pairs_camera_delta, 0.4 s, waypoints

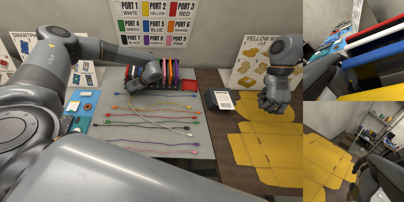R 464 19 469, 9 53 84, -11 85 -52, 13, tips 17 26 108, 26 67 109, 6 44 75, -13 40 67. L -108 -65 700, -6 35 93, 97 -18 13, 12, tips 18 -25 108, 26 -64 109, 6 -44 72, -13 -41 64. Base. Head 18 58. Camera 572, 0 -54 -84

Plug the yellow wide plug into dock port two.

R: position x=+1 y=+0 z=+0 grip=+1 thumb thumb_x=+0 thumb_y=-1 thumb_z=+0 index index_x=+0 index_y=+0 index_z=+0 middle middle_x=+0 middle_y=+0 middle_z=-1 ring ring_x=+0 ring_y=+0 ring_z=+0 | L: position x=+0 y=+21 z=-10 rotation rx=+0.4 ry=+3.4 rz=+6.4 grip=-2 thumb thumb_x=+0 thumb_y=-3 thumb_z=+0 index index_x=+0 index_y=+0 index_z=+0 middle middle_x=+0 middle_y=+0 middle_z=+2 ring ring_x=+0 ring_y=+0 ring_z=+2 | base forward=+0 left=+0 turn_left=+0.0 | head pan=+0.1 tilt=+0.0
